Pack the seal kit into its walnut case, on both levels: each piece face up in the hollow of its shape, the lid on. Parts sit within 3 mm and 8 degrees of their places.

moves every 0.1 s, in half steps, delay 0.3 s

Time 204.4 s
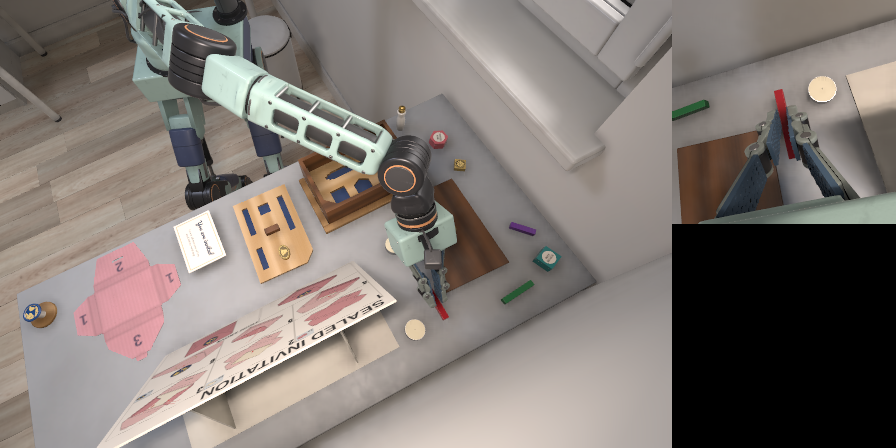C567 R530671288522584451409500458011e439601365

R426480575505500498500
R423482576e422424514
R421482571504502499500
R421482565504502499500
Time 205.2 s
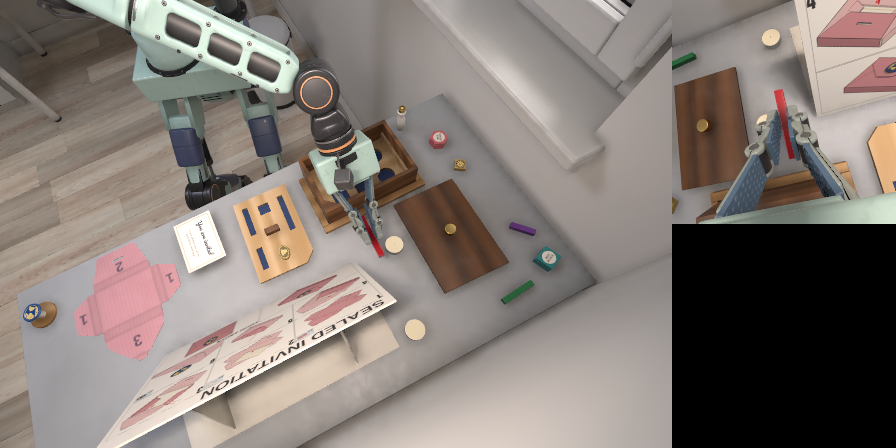C567 R497658318526584452409504459011e404560372

R407482545503502499500
R405484540503500497500
R405486538e441456574
R413508534503500499500
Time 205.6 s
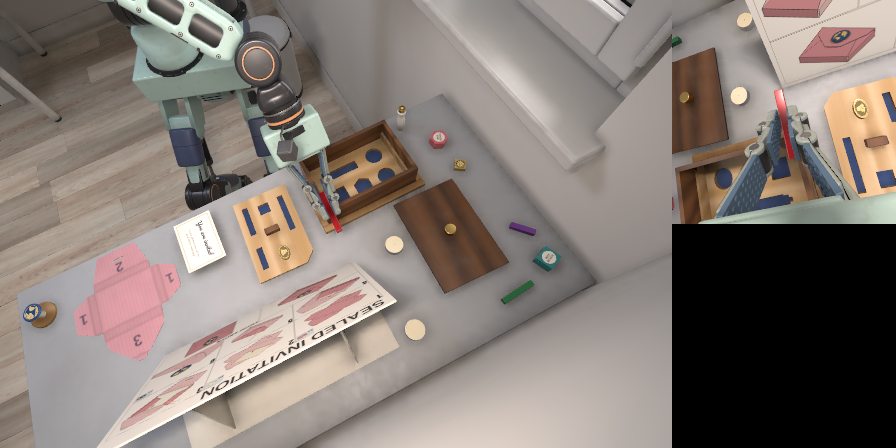C567 R477655329527584454409507460011e390546386

R426542528503502499500
R451566518
R478574509e505524453
R494568504
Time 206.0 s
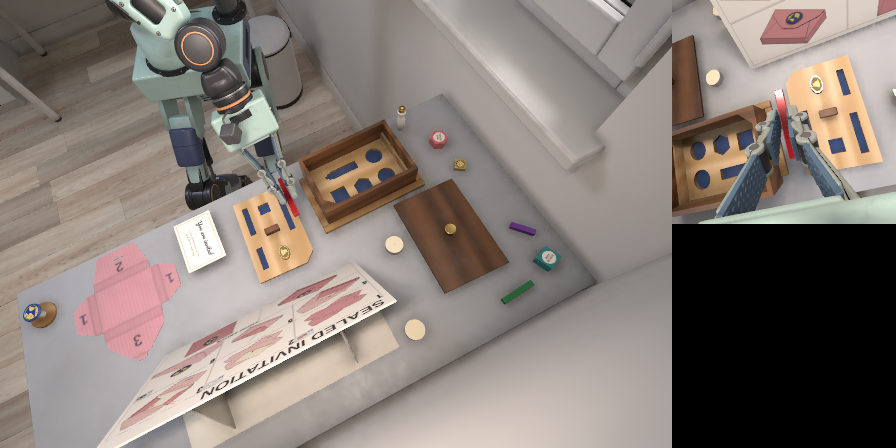C567 R459656336528585455409509460011e382539398

R500550500
R502532501
hold
hold
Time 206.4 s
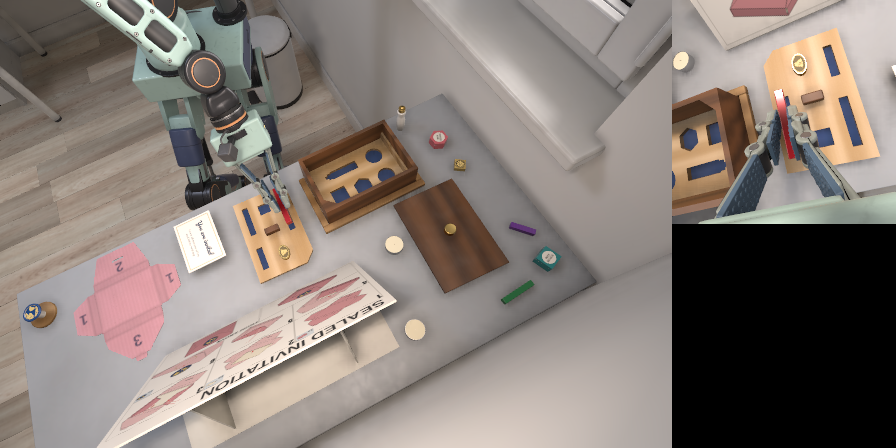C567 R454670338528585456409509460011e382543391

hold
R500500500
R500504500
R499512502
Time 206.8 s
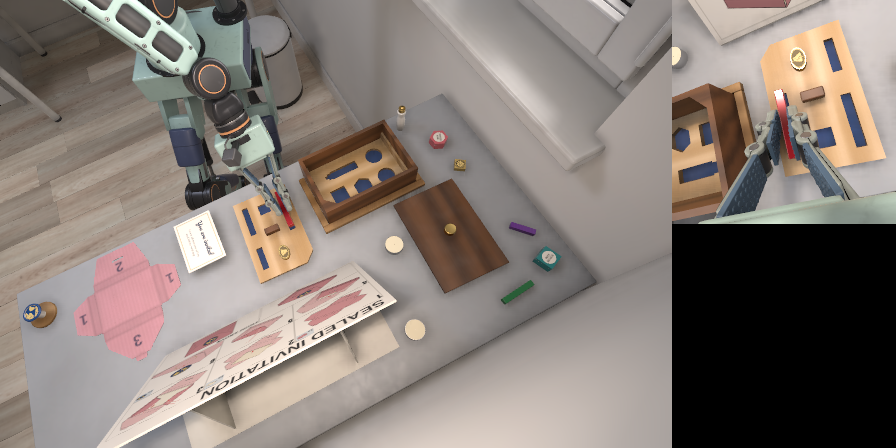C567 R455673338528585455409509461011e382546386

R499516502
R500514500
R499508497
R498502495
R498500495
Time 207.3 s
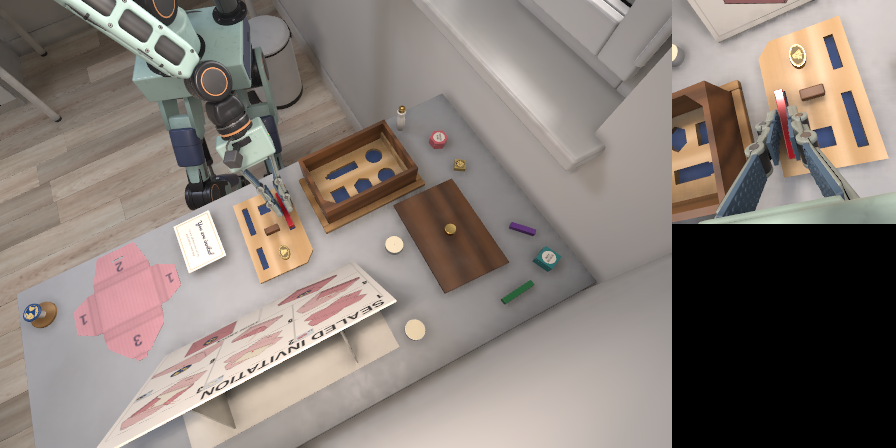C567 R454675338528585455409509461011e381548384

R499502497
R501506503496500505500
R504508506491500514500
R504506506490500516500
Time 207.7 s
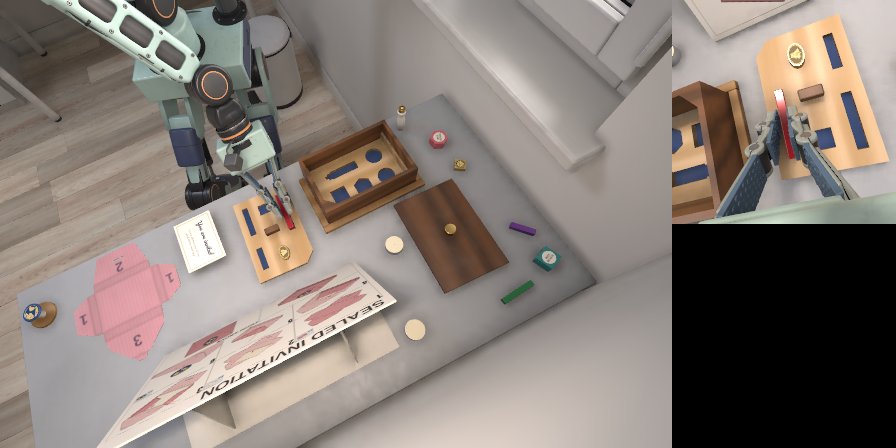C567 R454676337528585455409509460011e381549382

R503502503495500509500
hold
hold
R500500500500500500510
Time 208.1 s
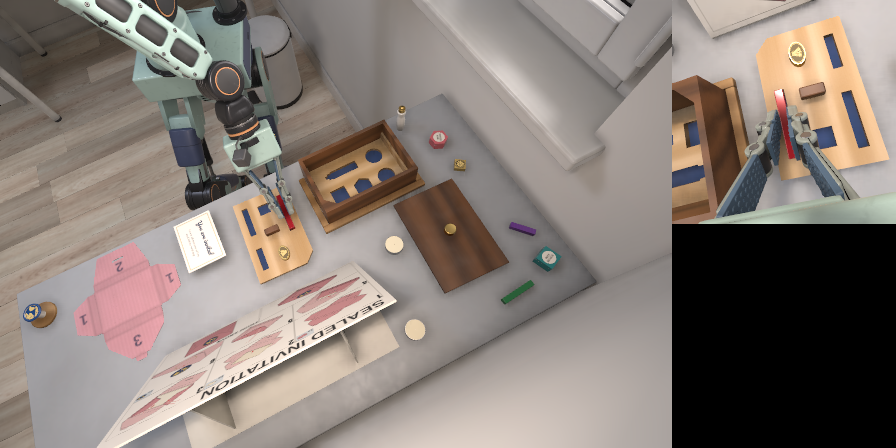C567 R455677338521584451408500460011e386550381

R500500500500500500506
hold
hold
R504488501500498500500
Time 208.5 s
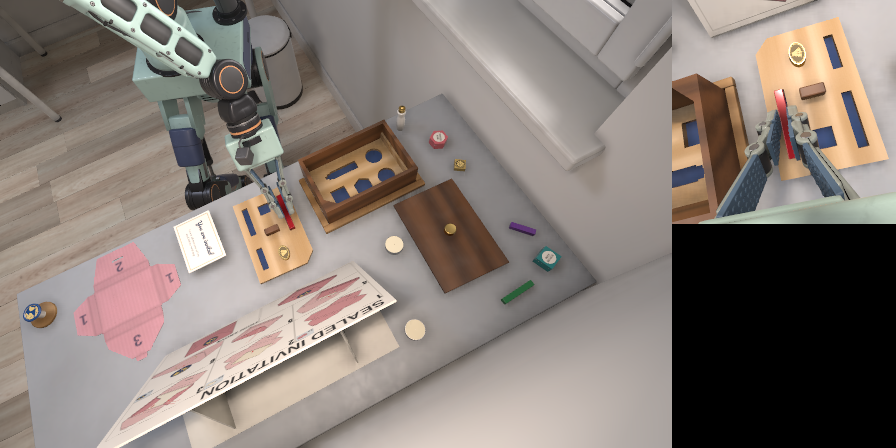C567 R455677338521584451408500460012e386550381

R510466502500496500500
R519440505500494500500
R527420508500492500500
R540418513498488499523e503458573
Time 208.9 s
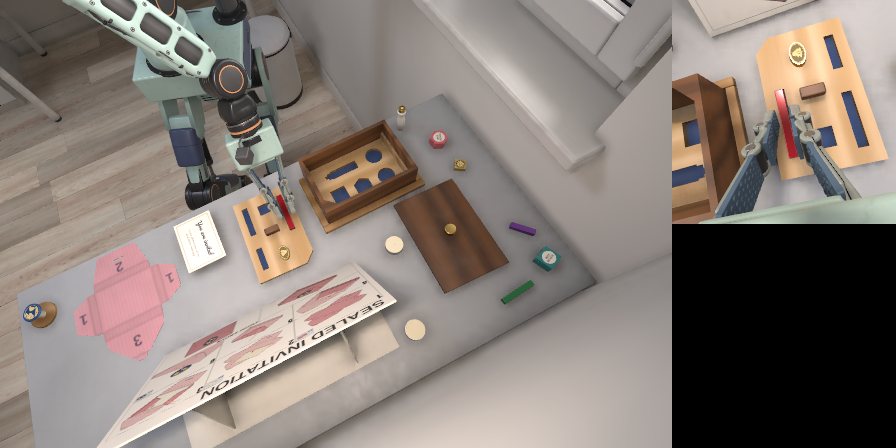C567 R455677338521584451408500460017e386549382

R558426515499482497500e498476546
R580446521499476497500
R597472525499470497500
R607488528499468497500
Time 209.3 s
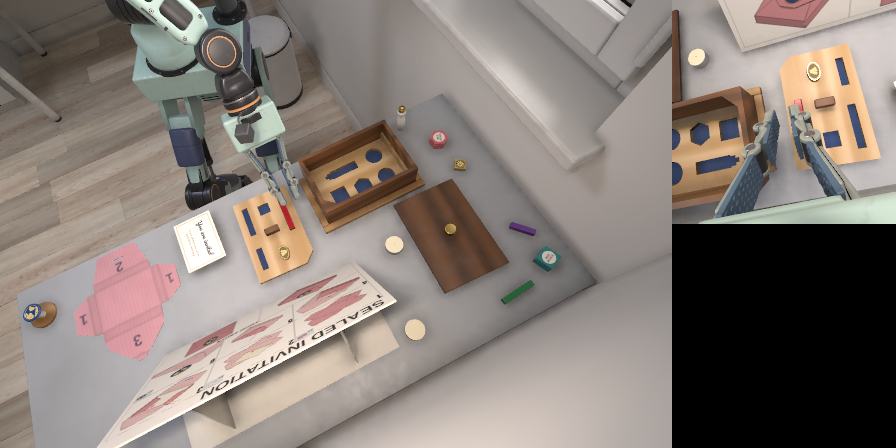C567 R461661340525584451411500454017e388539397

R607492528497468497500
R609492529498466495500
R609492529498466495500
R605492528498466495500e533542444
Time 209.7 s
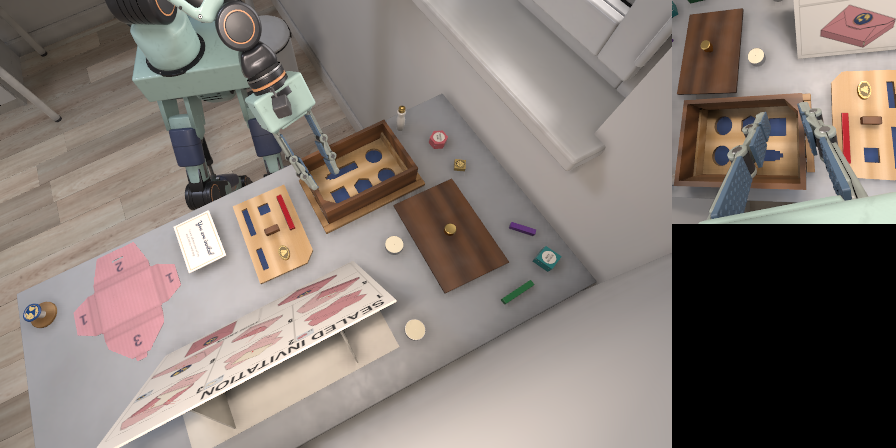C567 R481653345535583457423500437040e390541394

R608492531498466495500e536548443
R605498528498466495500
R605510528498468495500
R599530528497470497500
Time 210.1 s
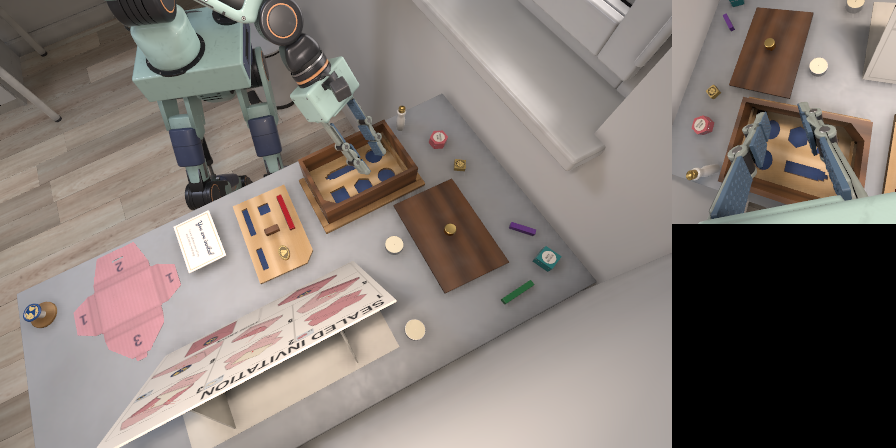C567 R505651352547581466441500419040e398549382

R587554523497472497500
R578564520499476496500
R570566517499478496500
R558554515497482497500
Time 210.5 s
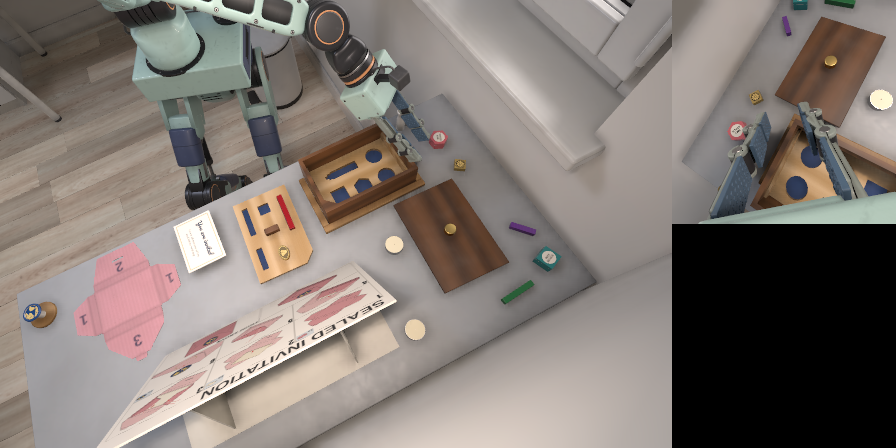C567 R528654358555580477463500407040e410561372

R543540511499486497500
R525526507499490497500
R510512502
hold
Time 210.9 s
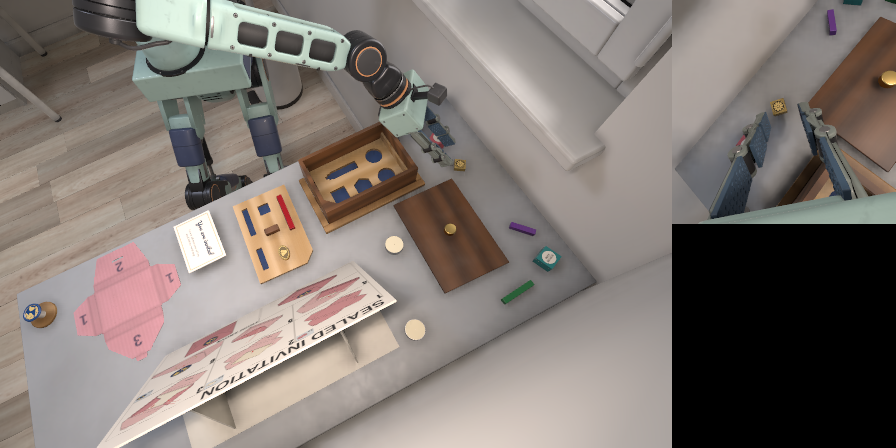C567 R544667362560579486479499402040e422576366

hold
hold
R511518498
R525534496
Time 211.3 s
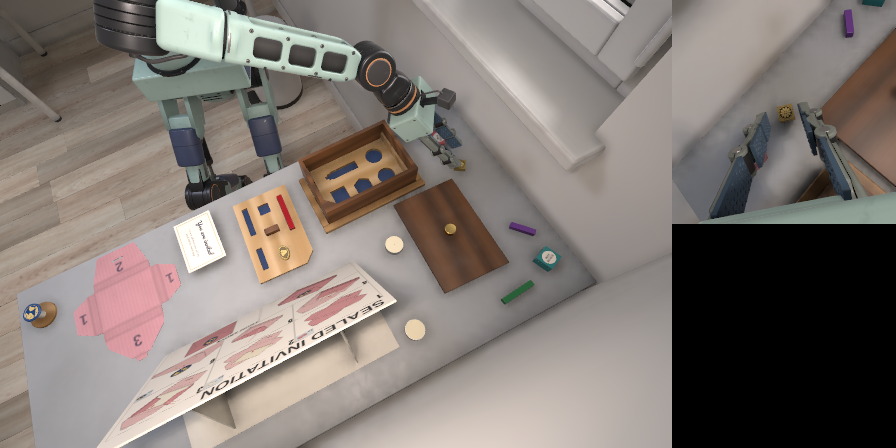C567 R547671363561578489483499401040e425580365

R529538496
R521528495
R511514498
hold
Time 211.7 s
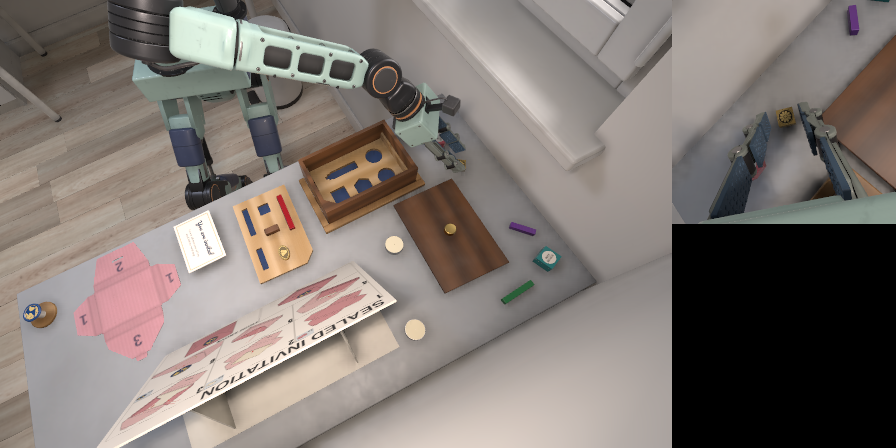C567 R551676363561578489483499401040e428583365

hold
hold
R500500500500500500474
hold
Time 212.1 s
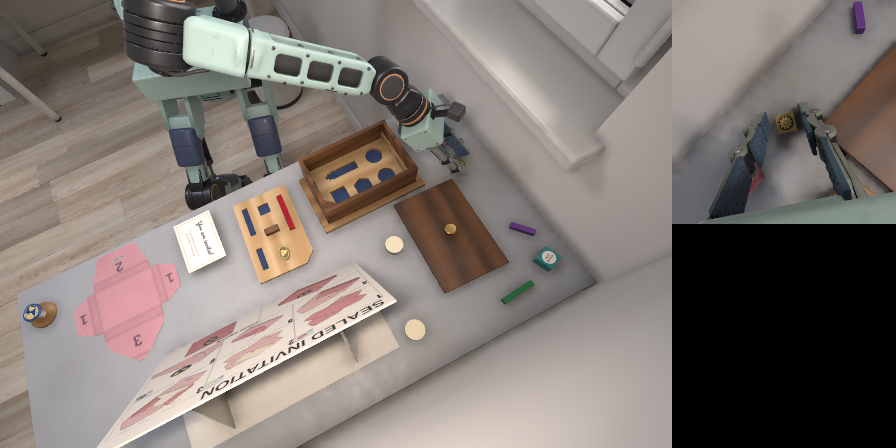C567 R553678362561578489483499401040e431586365

hold
hold
hold
hold
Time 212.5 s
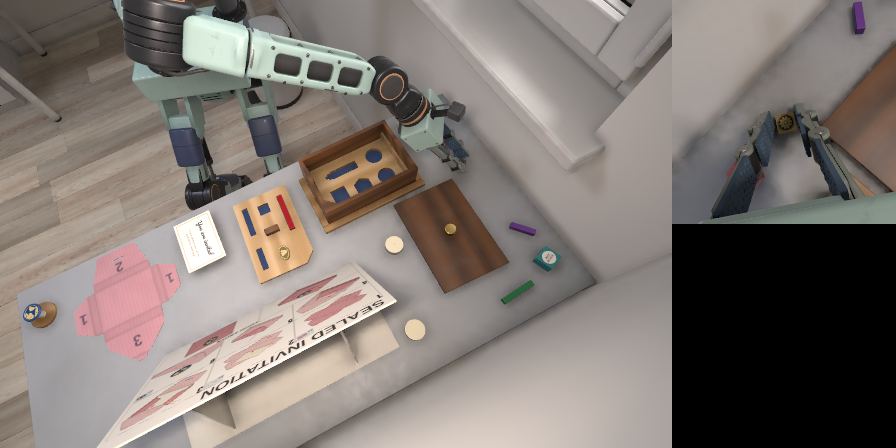C567 R553678362561578489483499401024e431586365

R498498499
R492482497
R486464497502498501500
R478440496502496501500
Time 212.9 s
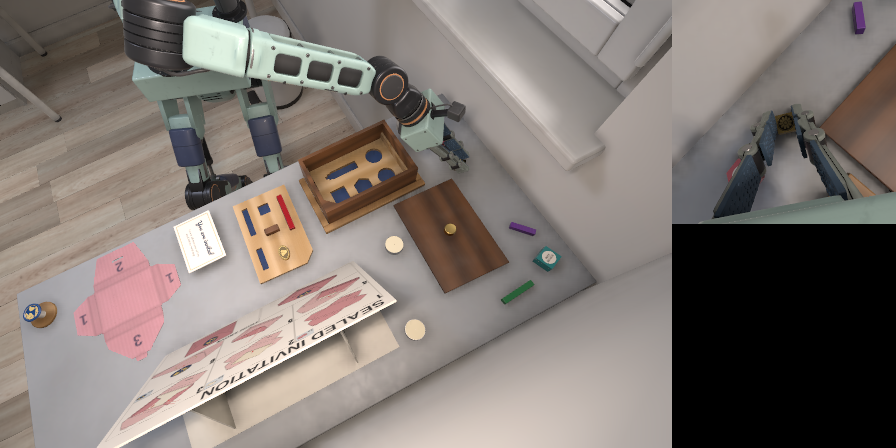C567 R553678362561578489483499401023e431586365

R470426493502496501500
R458416491500494500500
R445422488501490503500
R423448484503486503500e412492474
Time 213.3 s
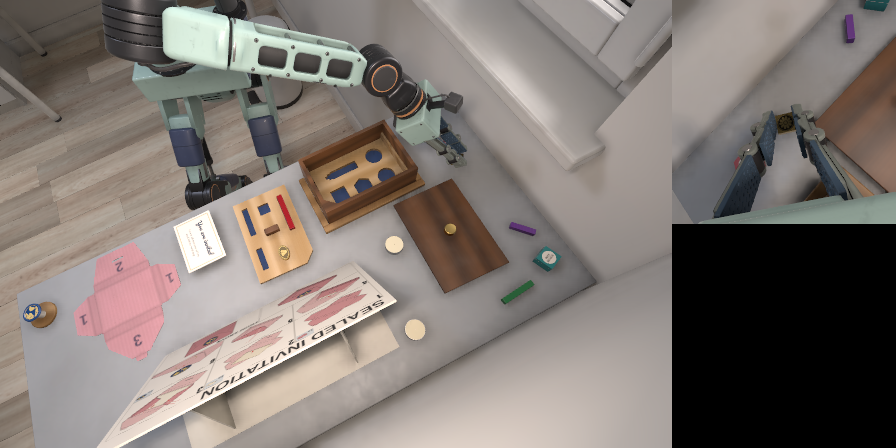C567 R549668361561578490485500401023e426582364

R403476479503484503500e397506468
R396492477502484501500e391514471
R395494479503484503500
R395494479503484503500
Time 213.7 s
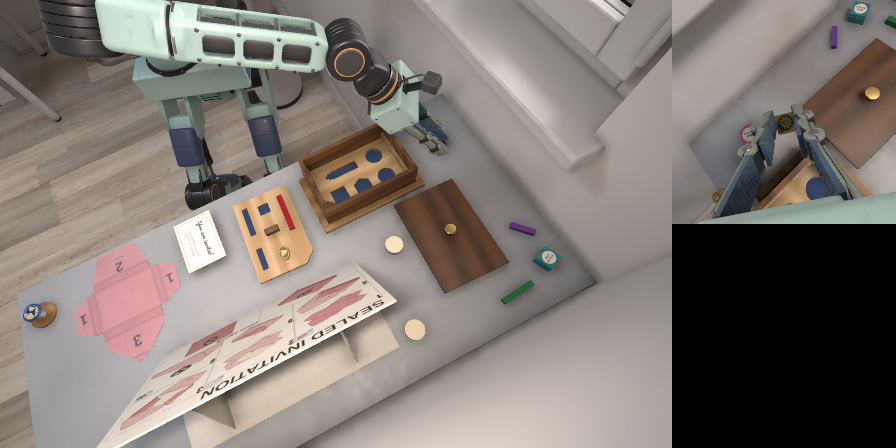C567 R535655359561579495492500400023e411576361

R393496478503484503500
R393496478503482503500
R393498478503482503500
R396498477503484503500
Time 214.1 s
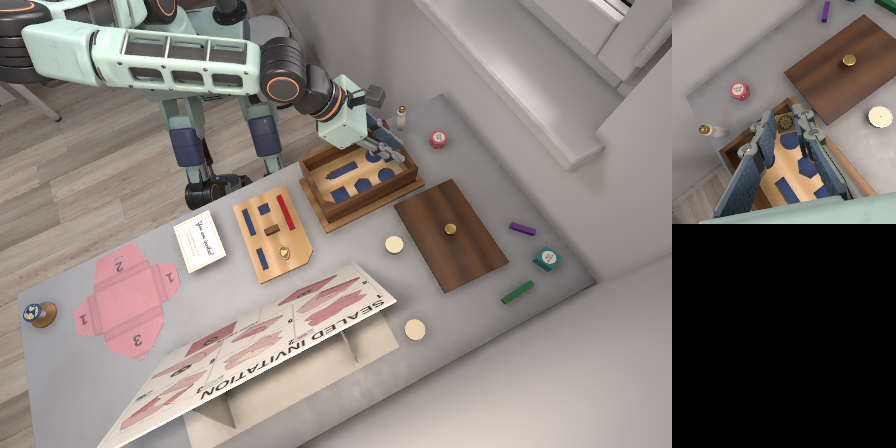C567 R512653354559580503504501400023e387579357

R395496479503484503500
R395496479503484503500
R395504479503484503500
R401524479503484503500
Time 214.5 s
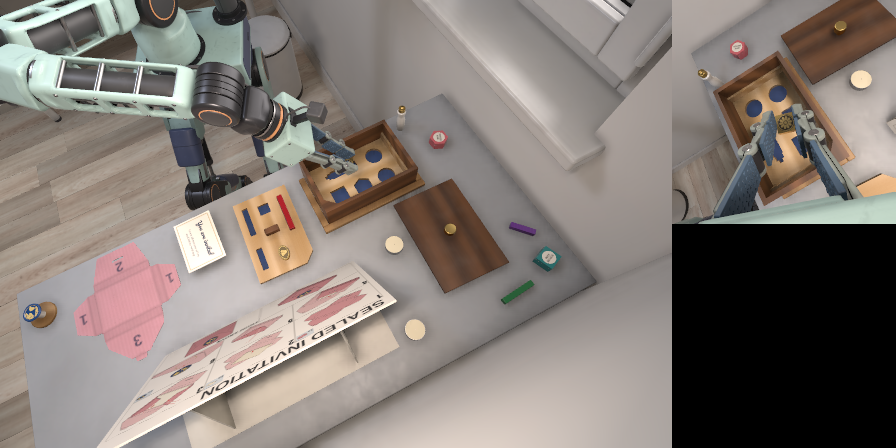C567 R488652349557581511516503401023e365587356

R408544479502484505500
R411558480502486505500
R417564482501488503500
R425560485501488503500
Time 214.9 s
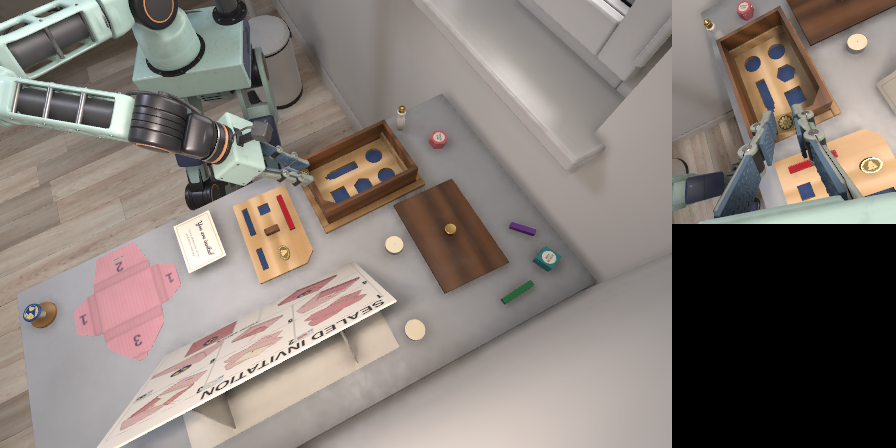C567 R463657344553583520529505404023e344598361

R436550487501490503500
R451538488501492503500
R465526491
R482514496499498502500
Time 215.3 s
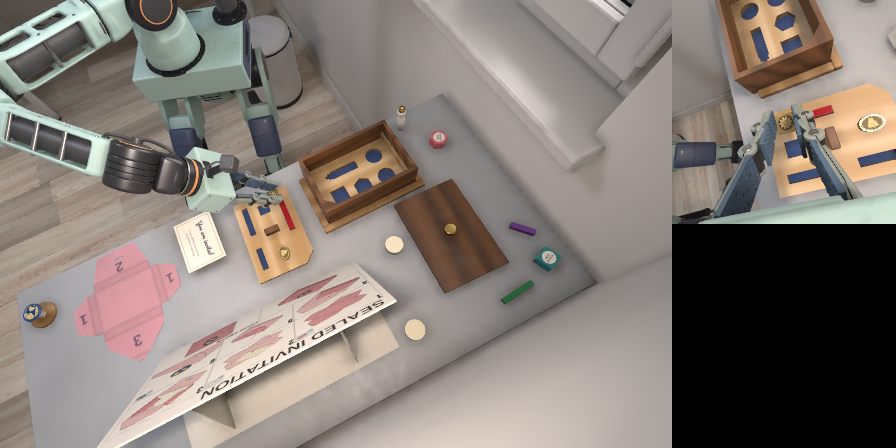C567 R449668341550583525536507407023e337605364

hold
hold
hold
R500508500
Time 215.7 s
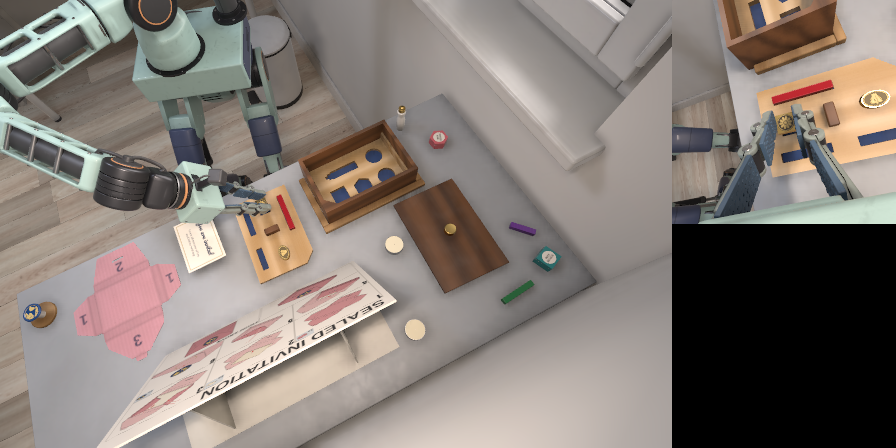C567 R442673339548583527539507408023e333609366

R498518499501500503500
R498518499
R500510500
R503504499
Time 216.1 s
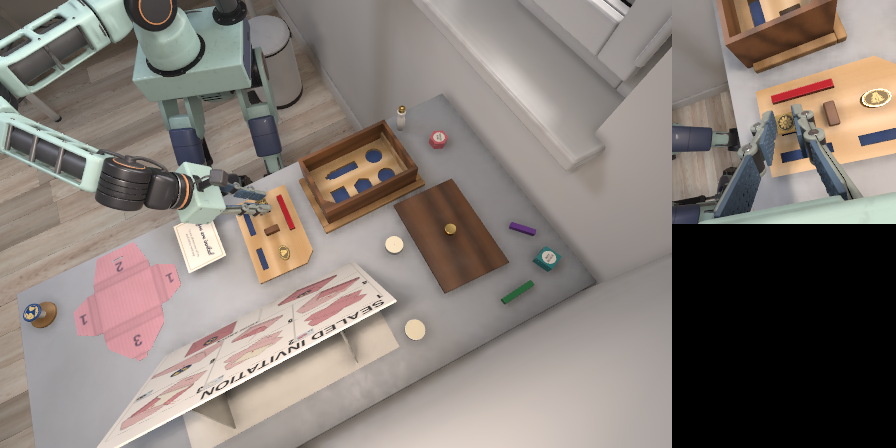C567 R442674339548584527539507408023e333609366

R505502498
R503502497
R500504500499500497500
R496506501494500487500
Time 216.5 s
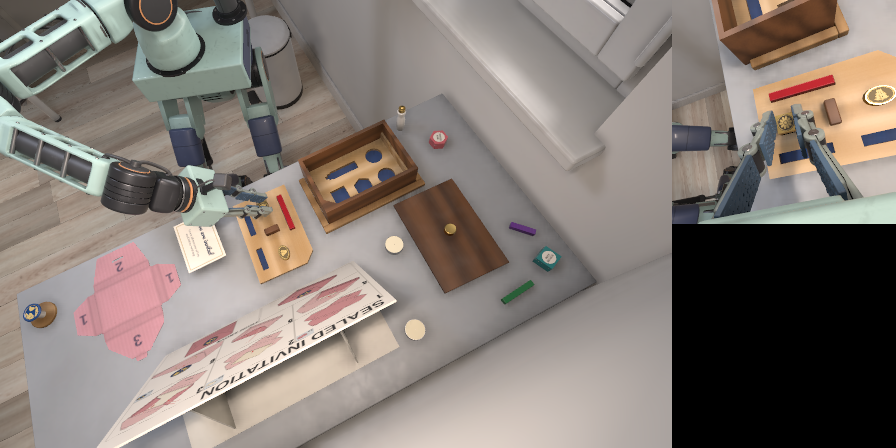C567 R442677339547584527539508408023e334610365

R490508503491500478500
R492504504494500483500
hold
hold
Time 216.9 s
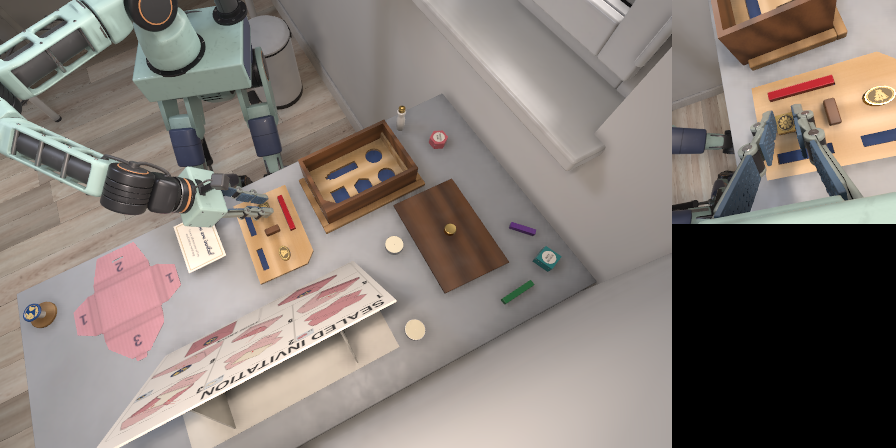C567 R442678339552582525539503408023e332612366

hold
R500500500500500500510
R500500500500500500505
hold
